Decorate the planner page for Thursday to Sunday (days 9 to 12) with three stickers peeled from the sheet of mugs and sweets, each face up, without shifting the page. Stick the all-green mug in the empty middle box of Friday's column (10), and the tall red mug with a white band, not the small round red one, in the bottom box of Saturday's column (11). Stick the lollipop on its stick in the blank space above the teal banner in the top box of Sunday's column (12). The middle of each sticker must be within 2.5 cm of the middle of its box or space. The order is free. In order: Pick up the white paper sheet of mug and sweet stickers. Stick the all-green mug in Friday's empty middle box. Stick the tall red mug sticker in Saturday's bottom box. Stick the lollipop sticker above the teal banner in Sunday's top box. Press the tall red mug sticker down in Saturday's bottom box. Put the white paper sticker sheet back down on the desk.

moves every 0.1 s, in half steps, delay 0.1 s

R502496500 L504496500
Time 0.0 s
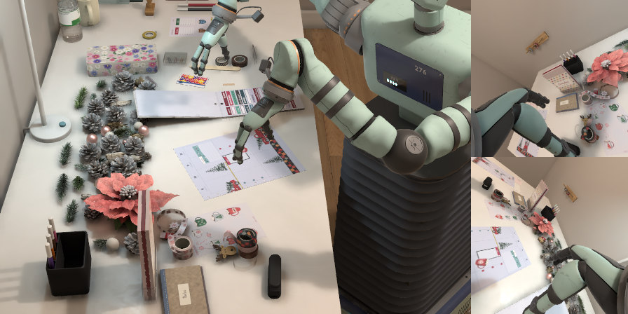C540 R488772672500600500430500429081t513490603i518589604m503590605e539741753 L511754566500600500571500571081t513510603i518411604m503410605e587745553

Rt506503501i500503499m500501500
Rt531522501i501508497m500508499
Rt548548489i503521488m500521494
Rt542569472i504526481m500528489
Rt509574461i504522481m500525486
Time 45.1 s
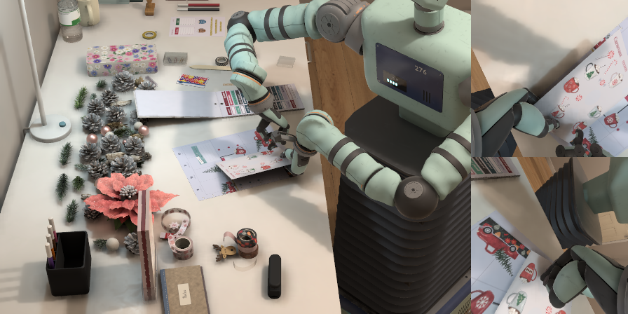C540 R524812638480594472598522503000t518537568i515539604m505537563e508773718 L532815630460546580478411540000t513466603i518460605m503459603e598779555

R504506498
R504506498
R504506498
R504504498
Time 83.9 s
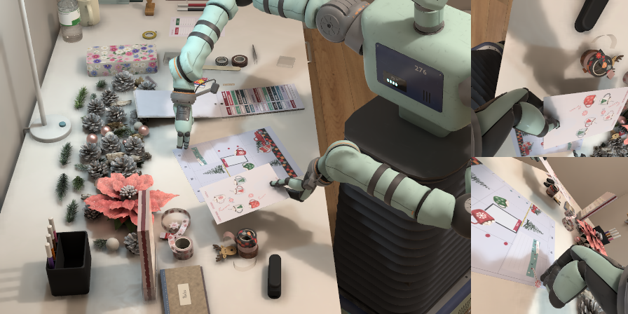C540 R470819647496600507486507401000t518537568i515538604m505537563e507745726 L525799587410519540476403492000t513465604i518460605m503458604e620769531

R505492510500534500500
R507494507500538500500
R507496507500538500500i500501500
R505496510500538500500
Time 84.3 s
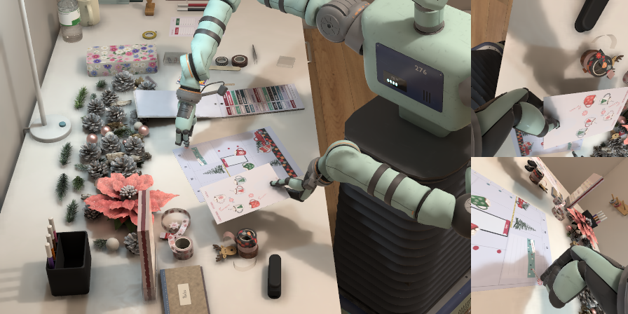C540 R470818649498600508460507409000t518537568i515539604m505537563e507740726 L525799587410519540476403492000t513465604i518460605m503458604e620769531

R505496510500540500500
R507496507500540502500
R507498507500536500500
R505500508500534500500
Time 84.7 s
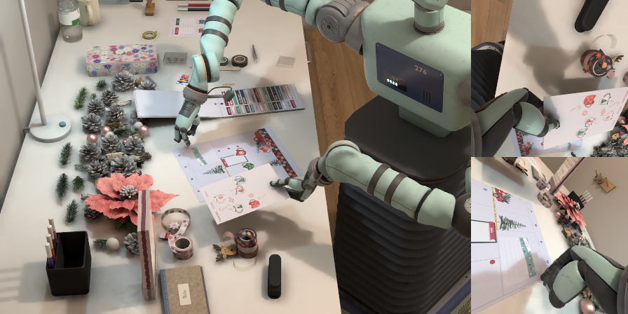C540 R471818650501600509436507424000t518537568i515540604m505537563e508739727 L525799587410519540476403492000t513465604i518460605m503458604e620769531

R505500506500526500500 Lt505465477m501512492
R504500504500516500500
hold
R504500502500502500500
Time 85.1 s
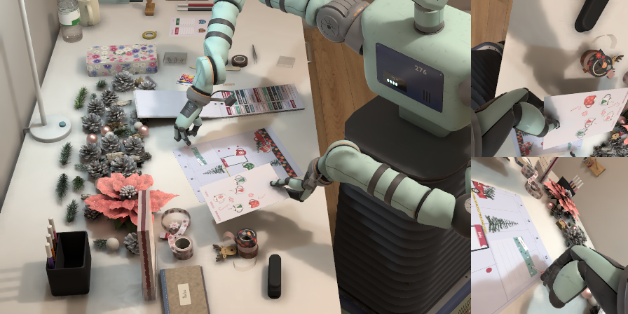C540 R471819651502600509426507433000t518537568i515540604m505537563e508741727 L525799587410519540476403492000t513466604i518460605m504458604e620769531

R502500502
R502500500
R500500498500494502500i499503501
R500498498500488502500
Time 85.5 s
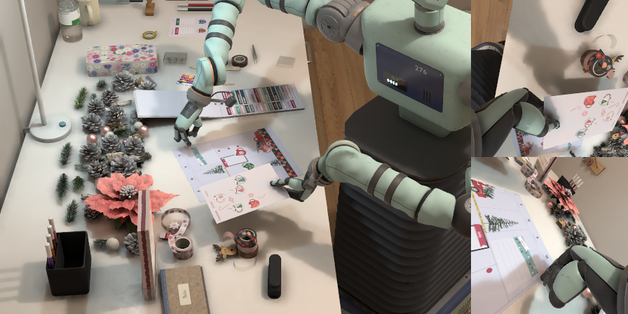C540 R471820651501600509427507432000t518537568i515539604m505537563e508742727 L525799587410519540476403492000t513466604i518460605m504458604e620769531

R498498496500478500500
R497498494500472500500
R497500494500468500500
R497500494500468500500
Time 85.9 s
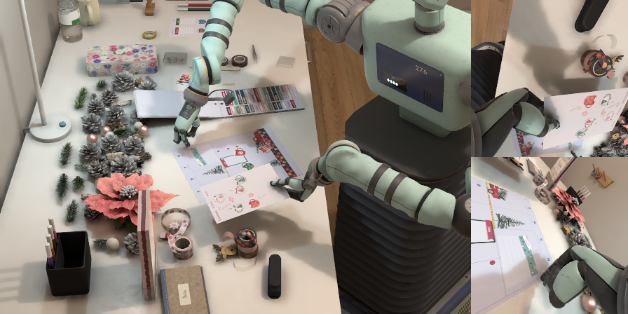C540 R470820650500600509441507419000t518537568i515539604m505537563e508741727 L525799587410519540476403492000t513466604i518460605m504458604e620769531

R499498494500468500500
R499498494500468500500
R499498494500468500500
R499498494500468500500i499505502
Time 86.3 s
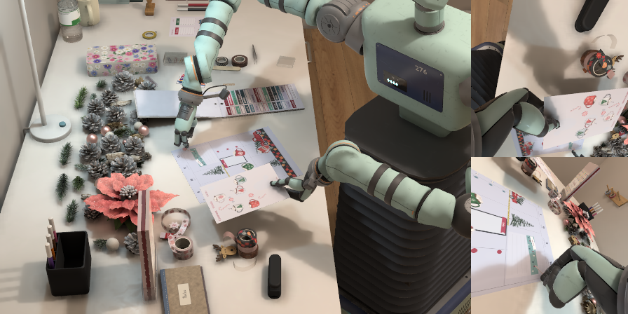C540 R470819648498600509462507408000t518537568i515539604m505537563e507741726 L525799587410519540476403492000t513466604i518460605m504458604e620769531

R501498494500466500500
R503500494500466500500i499503501
R501500494498468500500i500501500
R501500494498470500500
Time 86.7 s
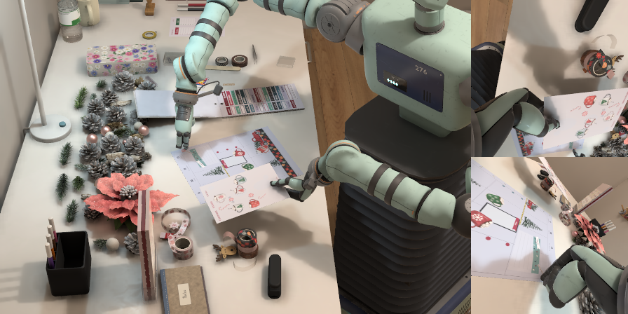C540 R470819647496600508483507402000t518537568i515539604m505537563e506743725 L525799587410519540476403492000t513466604i518460605m504458604e620769531

R504498496500482500500i500501500
R504498498500494500500i499503501
hold
Ri499502501
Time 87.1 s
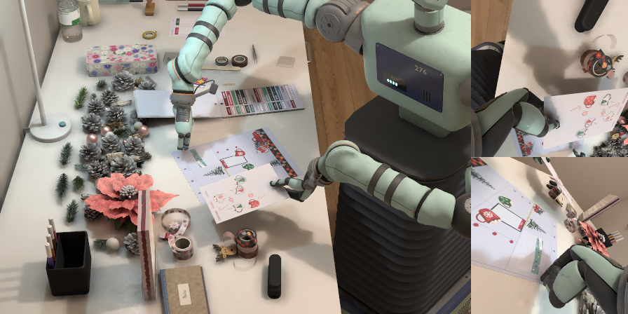C540 R470820646495600507494507400000t518537568i515538603m505537563e506746724 L525799587410519540476403492000t513466604i518460605m504458604e620769531

hold
R502496500i500501500
R502492502502500500500i500499500
R502488500506500499500
R502486498510500499500i500499500
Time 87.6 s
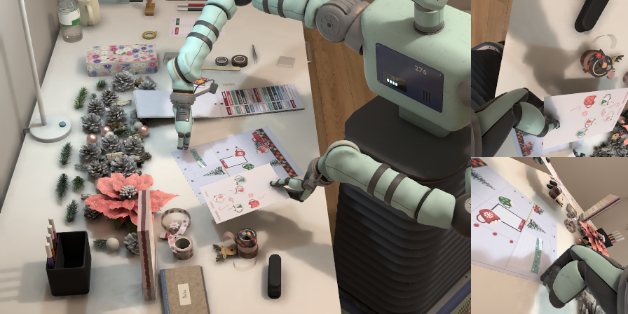C540 R469819646496600508494508400000t518537568i515539604m505537563e506746724 L525799587410519540476403492000t513466604i518460605m504458604e620769531

R499490494520502496500i500502501
R497494492528502495500
R495498490530502495500
R497500490528502495500
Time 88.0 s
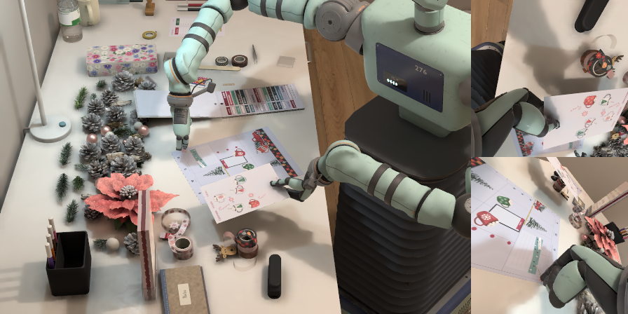C540 R469818645499596527494527404000t518537568i515540605m505537563e502748718 L525799587410519540476403492000t513466604i518460605m504458604e620769531

R499500494518500498500
hold
hold
hold
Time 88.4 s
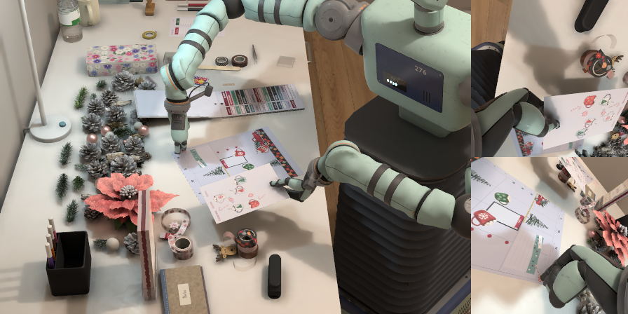C540 R468818645500594534494534406000t518537568i515540605m505537563e500750714 L525799587410519540476403492000t513466604i518460605m504458604e620769531

R502500500
R502504500
R502504500
R504504502
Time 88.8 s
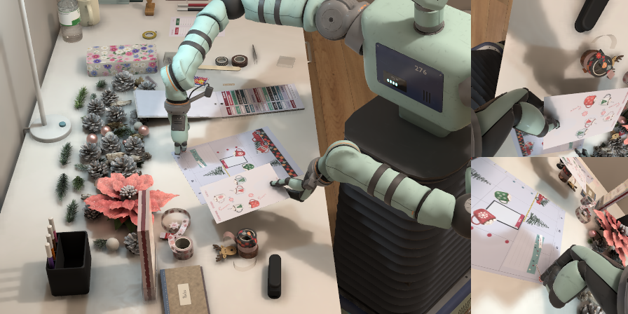C540 R468819645500594534494534406000t518537568i515539604m505537563e500750714 L525799587410519540476403492000t513466604i518460605m504458604e620769531

R504506502
Ri499502501
R502506502
Ri499504501
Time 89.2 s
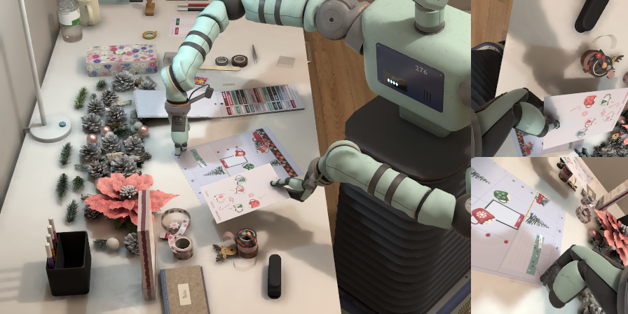C540 R468820644500594534494534406000t518537568i515536603m505537563e500751714 L525799587410519540476403492000t513466604i518460605m504458604e620769531

R502506504i499506502
Ri498507502
R502506504i498508503
hold
R502508504
Ri498509503 Lt506464476i496526483m501511493
Ri498510503
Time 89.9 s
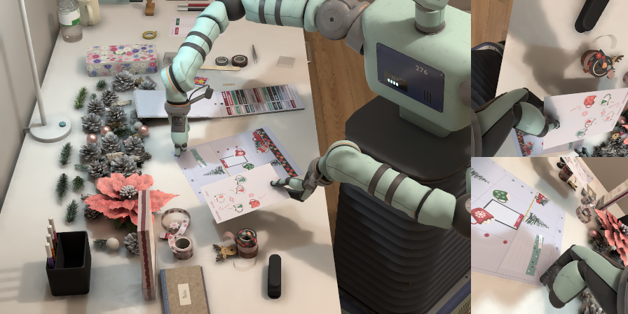C540 R468820644500594534494534406000t518537568i515535603m505537563e500751714 L525799587410519540476403492000t513466604i518460605m504458604e620769531

hold
Ri497512504
Ri497513504 Lm502512492
Ri497513504
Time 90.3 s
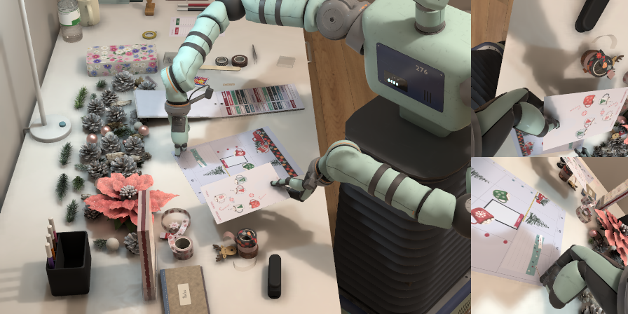C540 R468820644500594534494534406000t518536568i515535603m505537563e500751714 L525799587410519540476403492000t513465604i518460605m502458604e620769531

hold
Ri497515504 Li496527483m501511493
Ri497516504
hold
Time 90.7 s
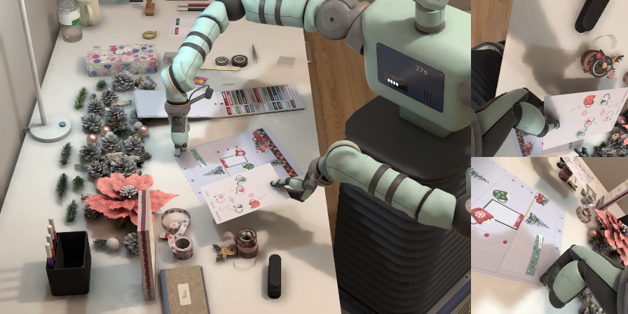C540 R468820644500594534494534406000t518537568i515535603m505537563e500751714 L525799587410519540476403492000t513465604i518460605m504458604e620769531

R502508504i497517504
Ri497517504
R502506502i497518504
R502502502
R502498502i497516504
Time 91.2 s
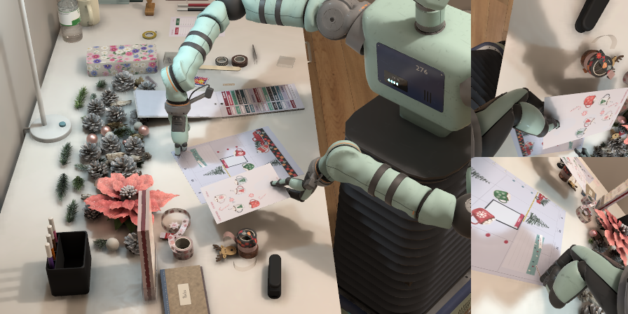C540 R468820645500594534494534406000t518537568i515538604m505537563e500751714 L525799587410519540476403492000t513465604i518460605m504458604e620769531

R502494502i497517504
R504490502i497516503
R506484499
R516472495500494500500i498509501
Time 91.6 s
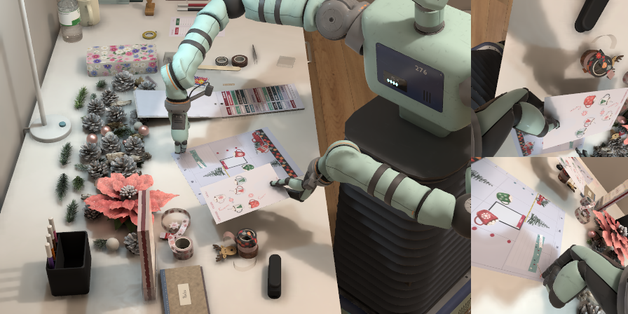C540 R468818645500594534494534406000t518537568i513548607m505537563e500750714 L525799587410519540476403492000t513465604i518460605m504458604e620769531

R529462487500488498500i500501500
R544466478500480498500i501494499
R556476473500472498500i501492498
R557488470500470496500i501492498
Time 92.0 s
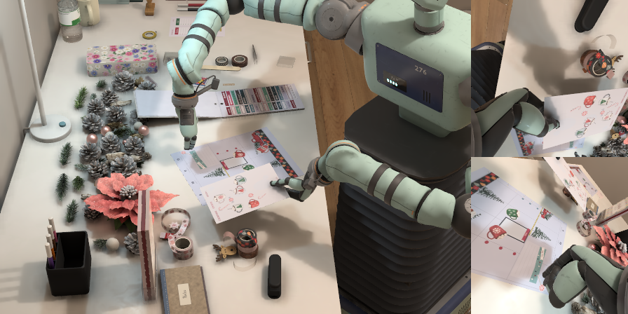C540 R475812641497594534506534406000t518537568i513547606m505537563e500747714 L525799587410519540476403492000t513465604i518460605m504458604e620769531

R557496470500470496500
R558500472500470496500
R558500472500470496500
R558500472500470496500
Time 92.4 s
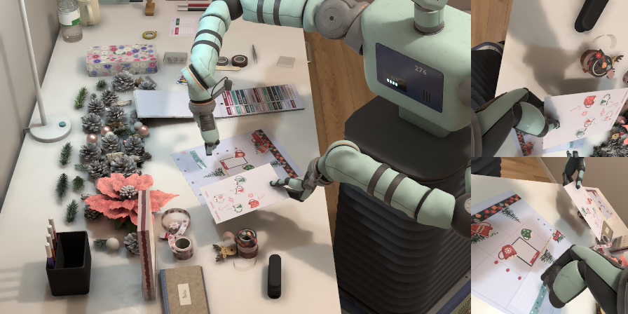C540 R487812635491594532528534410000t518537568i514540605m505537563e499749711 L525799587410519540476403492000t513466604i518460605m504458604e620769531

R558500472500470496500
R556500473500470496500
R552502473500472496500
R544508478500476496500
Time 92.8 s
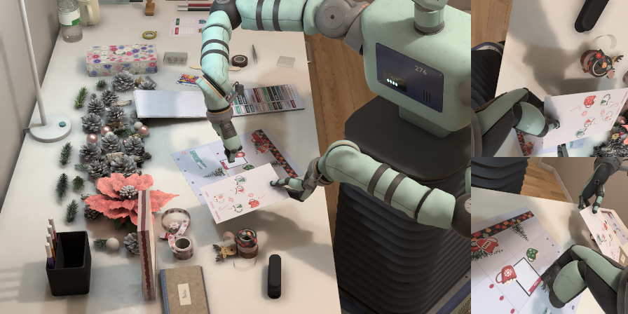C540 R500813628486595530551532420000t518537568i514540605m505537563e497755704 L525799587410519540476403492000t513466604i518460605m504458604e620769531

R537514482500482496500
R527516487500488498500
R517514492498492500500
R510506497498496500500
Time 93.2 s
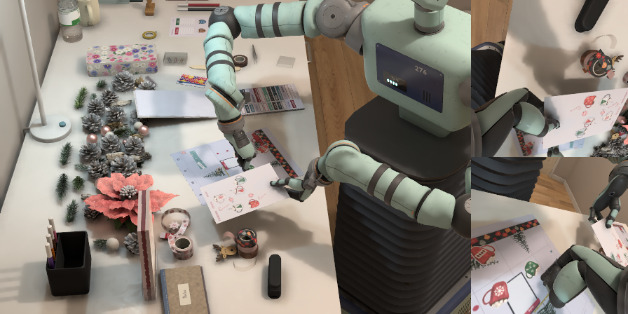C540 R506816625485595527560531426000t518537568i514540605m505537563e496760701 L525799587410519540476403492000t513466604i518460605m504458604e620769531

R506500499500498500500
hold
hold
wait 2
R486500501
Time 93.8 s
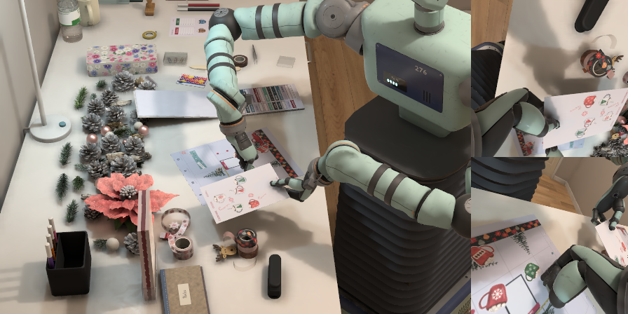C540 R506817625484595527560531427000t518537568i514540605m505537563e496760700 L525799587410519540476403492000t513466604i518460605m504458604e620769531

R472502503
R472506503
R480508504
R490508503
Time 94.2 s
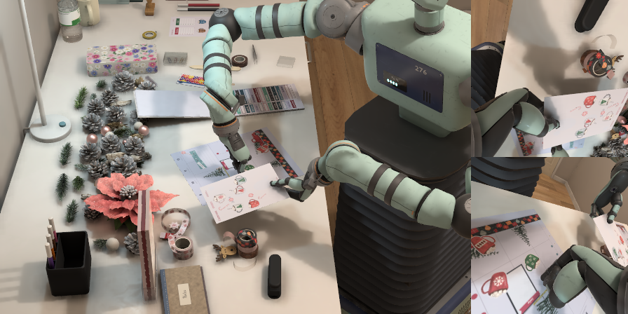C540 R502818625485595527560531426000t518537568i514540605m505537563e496760701 L525799587410519540476403492000t513466604i518460605m504458604e620769531

R498504500
R502502500
R502502500
R502502502
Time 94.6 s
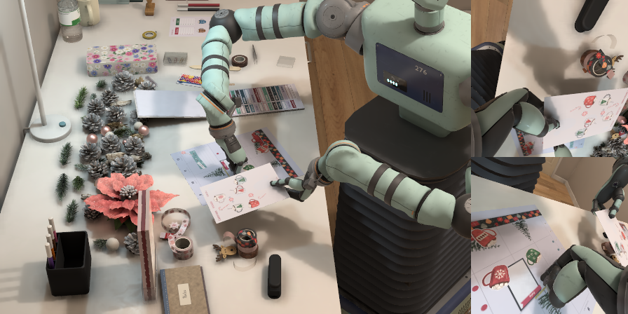C540 R500820625485595527560531426000t518537568i515539604m505537563e497761701 L525799587410519540476403492000t513466604i518460605m504458604e620769531

R503502506i500502501
R505500510i499503501
R505500514i499504501
R505500516
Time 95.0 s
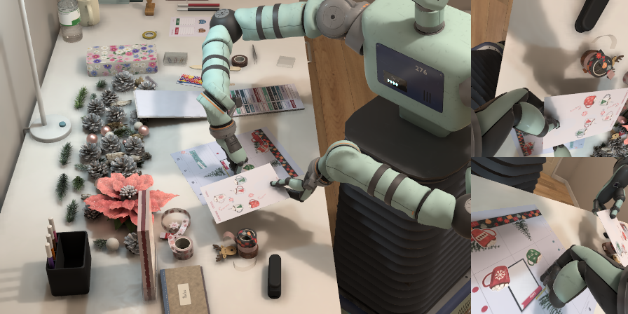C540 R501820626484595527560531426000t518537568i515538604m505537563e497761702 L525799587410519540476403492000t513466604i518460605m504458604e620769531

R505500516
R505500514
R505500512
R505500510
